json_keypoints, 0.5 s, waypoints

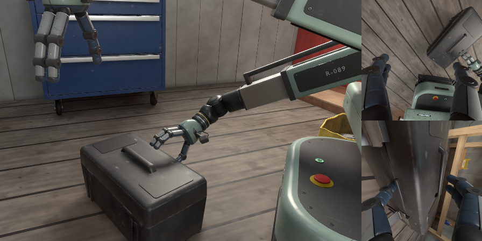R 635 -42 177, 46 72 -51, 23 46 86, 102, tips 0 -61 145, 12 58 146, -12 58 147. L 664 267 512, 0 0 -100, 14 -99 0, 126, tips 0 75 145, 12 -74 147, -12 -74 147. Camera 300 659 613, 35 -86 -38, -92 -38 3
{"right": {"points": [579.0, -129.0, 238.3, 620.6, -70.5, 124.4, 649.0, -14.4, 228.9], "thumb": [0.0, -61.3, 145.4], "index": [11.5, 57.7, 146.4], "middle": [-11.5, 57.8, 146.7]}, "left": {"points": [663.9, 266.9, 631.9, 673.8, 194.5, 511.9, 653.8, 339.2, 511.9], "thumb": [0.0, 75.1, 145.4], "index": [11.5, -74.1, 146.5], "middle": [-11.5, -74.1, 146.5]}}

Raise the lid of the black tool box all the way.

{"right": {"points": [593.4, -102.8, 297.5, 629.6, -53.7, 182.8, 658.7, 2.9, 259.6], "thumb": [0.0, -47.5, 146.7], "index": [11.5, 47.6, 147.4], "middle": [-11.5, 50.0, 147.3]}, "left": {"points": [663.7, 267.0, 632.0, 673.6, 194.6, 512.0, 653.6, 339.3, 511.9]}}
